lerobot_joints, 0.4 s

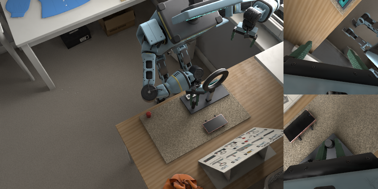R joints 96 34 -80 127 -142 115 110, 475 -173 833, 50 -30 -81, -51 -86 0, 24. L joints 142 59 -77 132 -61 104 -162, 343 239 1040, 0 0 -100, -86 -50 0, 110. Torso joints 351. Base. Camera 1033 -762 2267, -47 20 -86, 48 88 -5
{"right_j1.pos": 96.3, "right_j2.pos": 34.4, "right_j3.pos": -79.7, "right_j4.pos": 127.3, "right_j5.pos": -142.2, "right_j6.pos": 114.7, "right_j7.pos": 110.4, "right_grip.pos": 22, "left_j1.pos": 141.9, "left_j2.pos": 58.8, "left_j3.pos": -77.4, "left_j4.pos": 132.0, "left_j5.pos": -61.0, "left_j6.pos": 104.3, "left_j7.pos": -161.6, "left_grip.pos": 100, "t1.pos": 350.5, "forward.pos": 0.0, "left.pos": 0.0, "turn_left.pos": 0.0}

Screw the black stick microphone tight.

{"right_j1.pos": 97.2, "right_j2.pos": 35.1, "right_j3.pos": -81.0, "right_j4.pos": 127.6, "right_j5.pos": -141.8, "right_j6.pos": 113.3, "right_j7.pos": 111.0, "right_grip.pos": 31, "left_j1.pos": 141.7, "left_j2.pos": 58.8, "left_j3.pos": -77.5, "left_j4.pos": 132.1, "left_j5.pos": -61.2, "left_j6.pos": 104.2, "left_j7.pos": -161.7, "left_grip.pos": 100, "t1.pos": 351.5, "forward.pos": 0.0, "left.pos": 0.0, "turn_left.pos": 0.0}
